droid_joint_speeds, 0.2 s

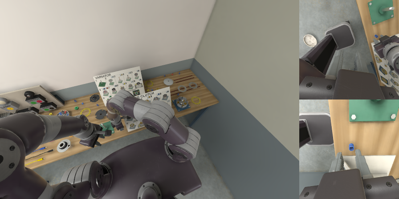R joints -41 50 38 69 0 23 -59, 374 89 925, 0 0 -100, 98 17 0, 30. L joints -4 -18 32 139 0 27 62, 237 179 1158, -1 0 -100, 85 -53 -1, 29. Torso joints 889. Base. Camera 9 -23 1754, 54 -20 -82, -34 -94 0

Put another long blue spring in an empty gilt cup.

[0.01, 0.22, -0.04, -0.17, 0.00, -0.01, -0.01, 0.68, 0.00, 0.00, 0.00, 0.00, 0.00, 0.00, 0.00, 0.69, -0.001, 0.000, 0.000, 0.00]
